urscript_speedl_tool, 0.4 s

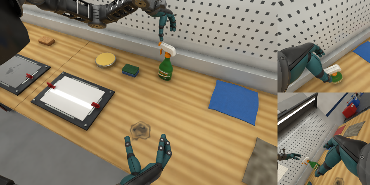R 6 443 168, -1 12 99, 100 0 1, 91, tips 15 -7 124, 21 97 127, 4 101 126, -13 101 122. L 120 414 670, 19 97 -15, -61 -1 -79, 83, tips 15 3 124, 24 -95 125, 7 -96 125, -10 -40 66. Camera 701, -3 79 61, 100 3 0

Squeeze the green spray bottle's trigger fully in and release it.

speedl(in_tool([0.000, 0.000, 0.000, 0.00, 0.00, 0.00]), a=5) # right
rq_move(12) # right
set_thumb([0.000, 0.000, 0.000]) # right
set_index([0.000, 0.000, 0.000]) # right
set_middle([0.000, 0.000, 0.000]) # right
set_ring([0.000, 0.000, 0.000]) # right
speedl(in_tool([-0.001, 0.000, -0.013, 0.00, 0.00, 0.00]), a=5) # left
rq_move(34) # left
set_thumb([0.000, 0.000, 0.000]) # left
set_index([0.000, 0.000, 0.000]) # left
set_middle([0.000, 0.000, 0.000]) # left
set_ring([0.000, 0.000, 0.000]) # left
